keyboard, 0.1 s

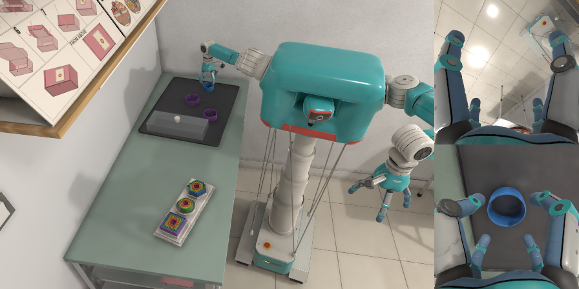R -44 1009 1607, 0 100 0, -83 0 -56, 77, tips 0 -45 123, 45 0 123, 0 45 123, -46 0 123. L 464 706 519, 0 100 0, -95 0 32, 126, tips 0 73 123, 73 0 123, 0 -73 123, -73 0 123. Base. Camera 1929, 1 69 72, 100 -1 0

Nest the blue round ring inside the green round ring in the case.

R> d1 f10 s1 x8 thumb 0 -3 0 index 5 0 0 middle 0 5 0 ring -4 0 0
